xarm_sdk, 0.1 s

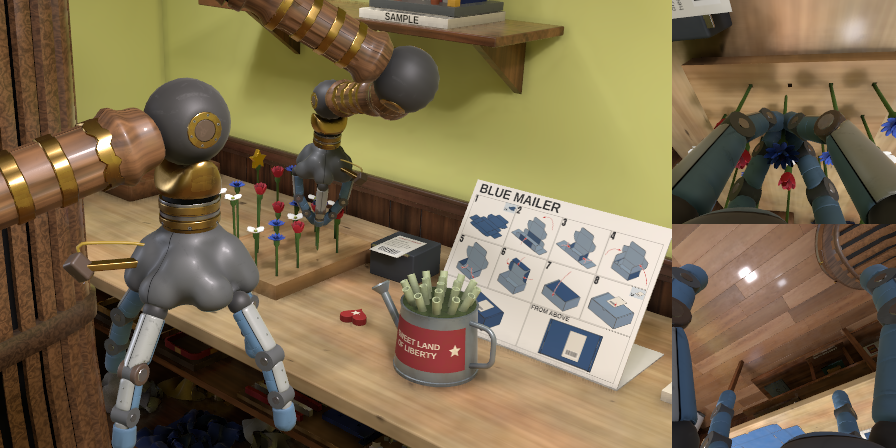R 497 -232 327, 0 0 -100, 0 100 0, 195, tips 0 -110 179, 109 0 179, 0 109 179, -109 0 179. L 62 771 136, -16 12 -98, 48 -86 -18, 1, tips 0 10 179, 10 0 179, 0 -11 179, -10 0 179. Camera 1037 -911 816, -46 82 -34, 87 49 2
right.set_servo_cartesian([496.9, -232.3, 327.3, -179.9, -0.1, 180.0])
right.set_gripper_position(850)
right.move_thumb(0.0, -109.6, 178.9)
right.move_index(109.4, 0.0, 179.0)
right.move_middle(0.0, 109.4, 179.0)
right.move_ring(-109.4, 0.0, 179.0)
left.set_servo_cartesian([61.8, 770.7, 136.0, -169.5, 4.3, 29.9])
left.set_gripper_position(4)
left.move_thumb(0.0, 9.9, 178.9)
left.move_index(9.9, -0.2, 179.2)
left.move_middle(0.2, -10.6, 178.9)
left.move_ring(-10.2, 0.0, 178.9)

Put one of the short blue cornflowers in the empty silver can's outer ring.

right.set_servo_cartesian([496.6, -231.9, 327.4, -180.0, -0.1, 180.0])
left.set_servo_cartesian([68.8, 762.3, 149.9, -169.5, 4.7, 27.9])
left.set_gripper_position(0)
left.move_thumb(0.0, 4.6, 176.0)
left.move_index(0.4, 0.0, 173.7)
left.move_middle(0.0, -2.4, 174.4)
left.move_ring(-0.8, -0.2, 173.5)
